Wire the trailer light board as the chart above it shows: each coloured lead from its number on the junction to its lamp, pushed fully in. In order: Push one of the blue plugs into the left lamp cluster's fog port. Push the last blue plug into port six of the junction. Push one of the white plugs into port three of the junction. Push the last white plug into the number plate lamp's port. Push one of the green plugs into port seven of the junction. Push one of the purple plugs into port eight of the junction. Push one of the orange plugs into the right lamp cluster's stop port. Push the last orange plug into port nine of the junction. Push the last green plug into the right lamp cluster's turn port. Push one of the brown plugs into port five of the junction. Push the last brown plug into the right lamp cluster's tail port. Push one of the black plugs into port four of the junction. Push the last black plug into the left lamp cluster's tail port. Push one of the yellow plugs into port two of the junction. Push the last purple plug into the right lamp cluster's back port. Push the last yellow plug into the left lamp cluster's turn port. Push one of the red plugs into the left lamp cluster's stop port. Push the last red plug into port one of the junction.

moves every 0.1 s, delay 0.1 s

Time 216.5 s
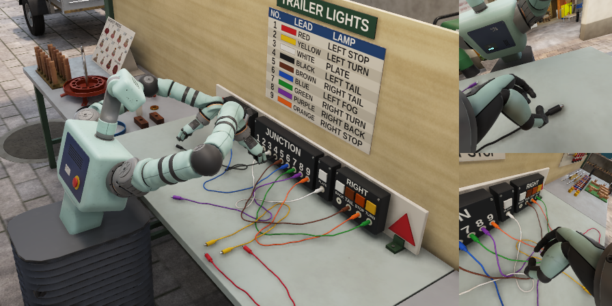C530 R524731645511589543566526429007t514526590i515553591m506537562e482688571 L451765745463587532565500576012t515477590i514443591m505463562e415708755

hold
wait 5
L497499500
hold
hold
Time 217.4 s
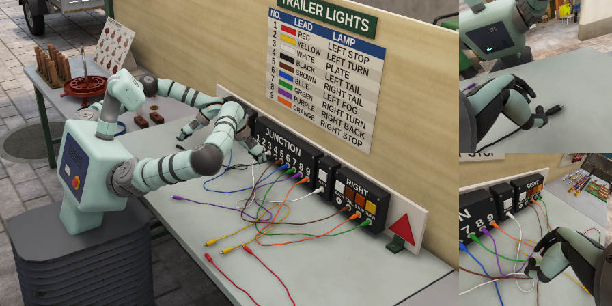C530 R524731645511589543566526429007t514526590i515553591m506537562e482688571 L451765745463587532565500576012t515477590i514443591m505463562e415707755

hold
L497501501
L494504503
L491510506
L489515508
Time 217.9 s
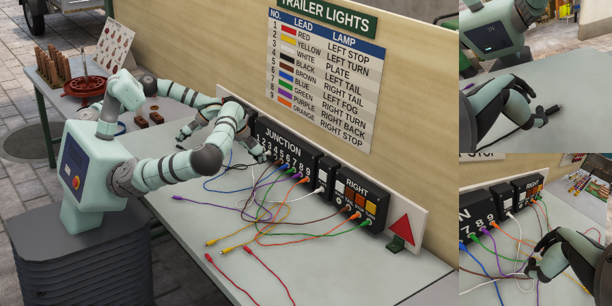C530 R524731645511589543566526429007t514526590i515553591m506537562e482688571 L450767746463587532565500576012t515477590i514443591m505463562e415708756

L490518507
L492521505
L495519502
L498514500
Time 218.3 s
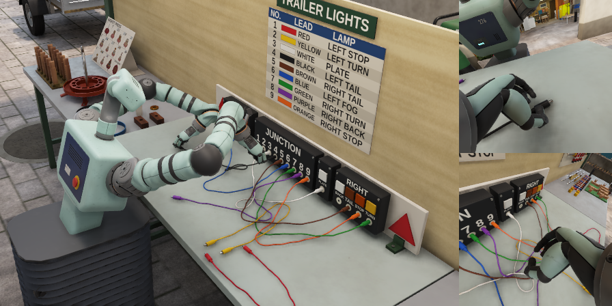C530 R524731645511589543566526429007t514526590i515553591m506537562e482688571 L446776749463587532565500576012t515477590i514443591m505463562e412713759

L499509500
L498505500
L498502500
hold
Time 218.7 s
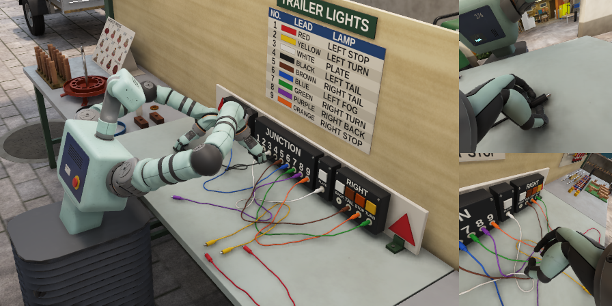C530 R524731645511589543566526429007t514526590i515553591m506537562e482688571 L446780749463587532565500576012t515478590i514444591m505463562e413716760

Li500500501
Lt499500501
Lt499498501i500502501
Lt499495501i500504501
